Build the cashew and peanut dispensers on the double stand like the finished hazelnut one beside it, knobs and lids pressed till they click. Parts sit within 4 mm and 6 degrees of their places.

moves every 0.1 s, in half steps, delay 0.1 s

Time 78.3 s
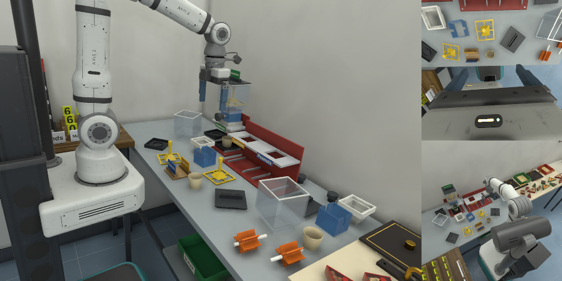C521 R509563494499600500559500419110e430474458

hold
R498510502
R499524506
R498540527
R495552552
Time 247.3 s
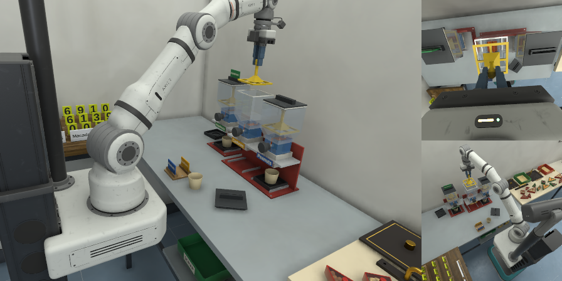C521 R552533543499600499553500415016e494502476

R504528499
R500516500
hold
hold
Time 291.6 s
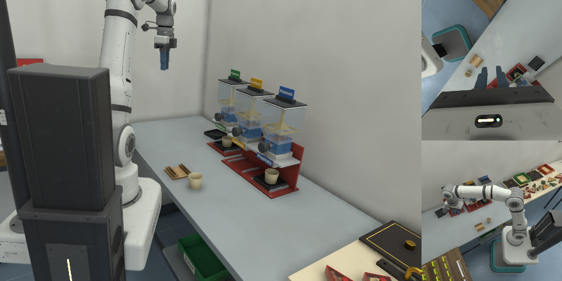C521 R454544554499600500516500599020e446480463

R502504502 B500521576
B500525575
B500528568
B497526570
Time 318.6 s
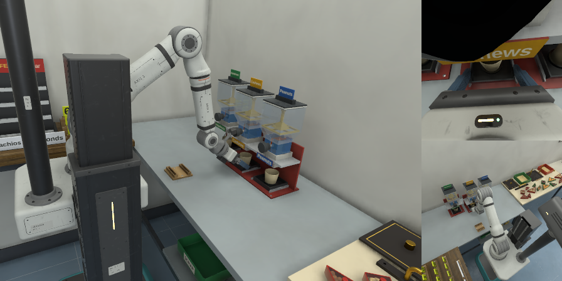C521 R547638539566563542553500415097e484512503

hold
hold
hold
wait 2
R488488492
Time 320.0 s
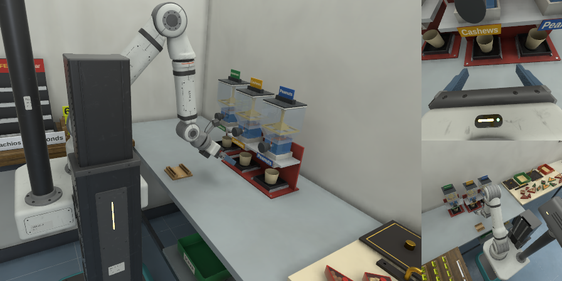C521 R527624520566562543555500416110e472497490

R482494477500502502500
R494496491
R497498496500502500500
hold
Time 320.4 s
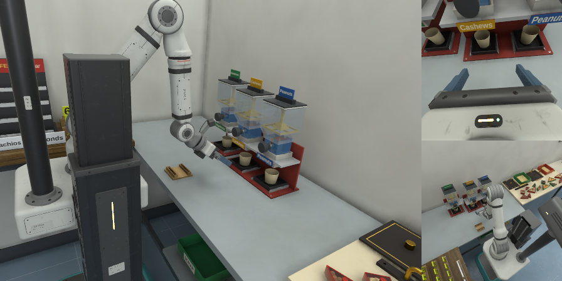C521 R523622516566563542554501416110e470494486

hold
hold
hold
hold
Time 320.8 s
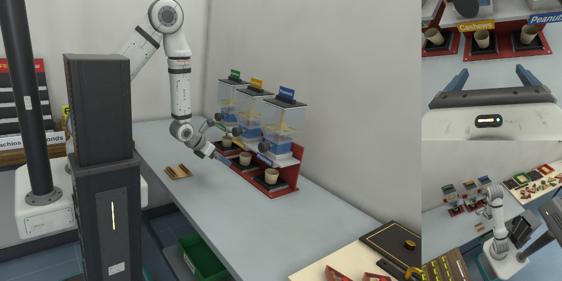C521 R523622516566562542553501415110e470494487

hold
hold
hold
hold
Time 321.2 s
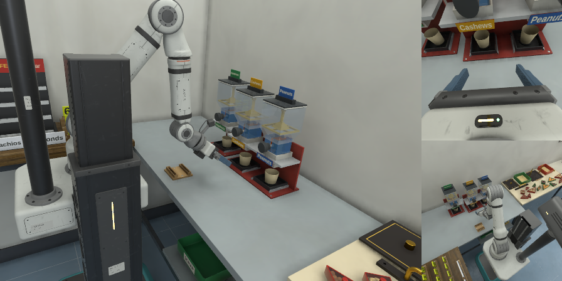C521 R523622516566562542553501415110e470494487

done
